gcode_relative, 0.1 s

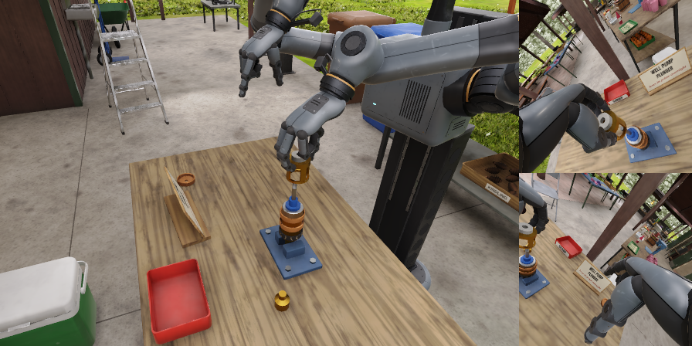R 524 -130 339, 0 0 -100, 100 0 0, 71, tips 17 -13 122, 29 105 124, 6 44 75, -13 40 67. L 583 107 276, -1 0 -100, -100 -2 1, 37, tips 16 -21 123, 26 -75 124, 6 -74 124, -13 -42 57. Base. Camera 947 520 625, -44 -68 -58, -84 54 1

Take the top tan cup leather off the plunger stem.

T1 G91 G1 X0.0 Y0.0 Z0.0 A0.0 B0.0 C0.0 S69.9
T1 M100 (thumb) 0.0 1.4 0.4
T1 M100 (index) -0.5 -4.0 1.0
T2 G91 G1 X-3.5 Y18.1 Z1.9 A0.0 B0.0 C-0.5 S22.7
T2 M100 (thumb) -0.5 4.5 2.6
T2 M100 (index) 0.5 -2.9 1.0
T2 M100 (middle) 0.0 -2.5 1.0
